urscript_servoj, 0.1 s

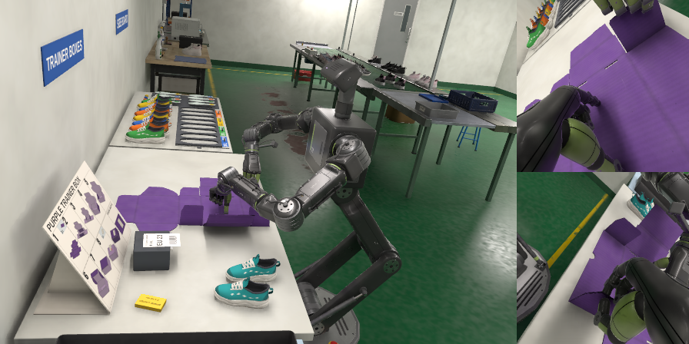R joints 45 61 -61 130 85 -61 -30, 305 -131 58, 0 1 -100, 3 100 1, 0, tips 17 40 102, 20 56 103, 6 44 66, -10 40 59, -21 40 53. L joints 54 28 -68 93 77 -61 -30, 447 7 12, 0 -1 -100, -12 99 -1, 72, tips 15 13 123, 16 -104 124, 6 -43 74, -10 -41 66, -21 -39 60. Torso joints 394. Base. Camera 637 1528 839, -19 -90 -39, -98 15 12
servoj([0.7896, 1.0628, -1.0633, 2.2611, 1.4842, -1.0615, -0.5241]) # right
rq_move(255) # right
set_thumb([0.017, 0.040, 0.102]) # right
set_index([0.020, 0.056, 0.103]) # right
set_middle([0.006, 0.044, 0.066]) # right
set_ring([-0.010, 0.040, 0.059]) # right
set_little([-0.021, 0.040, 0.053]) # right
servoj([0.9501, 0.4932, -1.1798, 1.6263, 1.3470, -1.0662, -0.5176]) # left
rq_move(64) # left
set_thumb([0.015, 0.013, 0.123]) # left
set_index([0.016, -0.104, 0.124]) # left
set_middle([0.006, -0.043, 0.074]) # left
set_ring([-0.010, -0.041, 0.066]) # left
set_little([-0.021, -0.039, 0.060]) # left
set_torso([0.394])
set_base([0.000, 0.000, 0.0000])

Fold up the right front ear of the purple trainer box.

servoj([0.7905, 1.0649, -1.0649, 2.2563, 1.4900, -1.0698, -0.5312]) # right
set_thumb([0.019, 0.045, 0.102]) # right
set_index([0.020, 0.050, 0.103]) # right
set_middle([0.006, 0.044, 0.064]) # right
set_ring([-0.010, 0.041, 0.058]) # right
set_little([-0.021, 0.041, 0.051]) # right
servoj([0.9199, 0.4937, -1.1874, 1.6001, 1.3491, -1.0401, -0.5534]) # left
rq_move(104) # left
set_thumb([0.016, -0.012, 0.128]) # left
set_index([0.016, -0.091, 0.127]) # left
set_middle([0.006, -0.043, 0.075]) # left
set_little([-0.021, -0.040, 0.059]) # left
set_base([0.000, 0.000, -0.0002])
